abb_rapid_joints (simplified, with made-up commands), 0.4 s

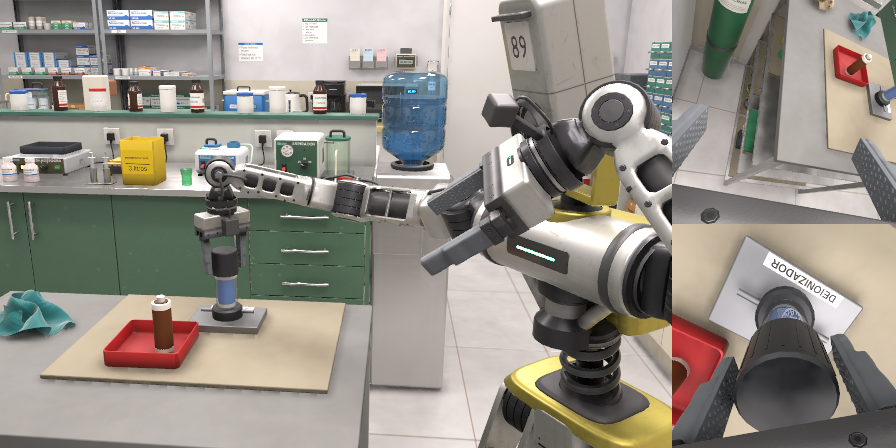R joints 60 77 -40 60 -106 105 59, 379 -632 149, 0 0 -100, -99 -16 0, 69. L joints 90 49 -35 121 -82 87 44, 384 110 416, 49 -63 -60, -61 -74 28, 110. Torso joints 424. Base. Camera 796 627 603, -47 -84 -27, -88 48 0
T_ROB_R: MoveAbsJ [60.1,77.0,-39.9,60.1,-106.5,104.6,59.1], v10, fine, tool0;
T_ROB_R: g_MoveTo 69.4;
T_ROB_L: MoveAbsJ [89.7,48.6,-35.3,120.9,-81.7,87.4,44.5], v10, fine, tool0;
T_ROB_L: g_MoveTo 110.0;
Set_torso [423.6];
Set_base [0.0,0.0,0.0];

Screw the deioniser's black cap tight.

T_ROB_R: MoveAbsJ [61.0,77.5,-41.6,60.4,-105.6,104.0,11.1], v20, fine, tool0;
Set_base [-0.1,0.0,0.0];
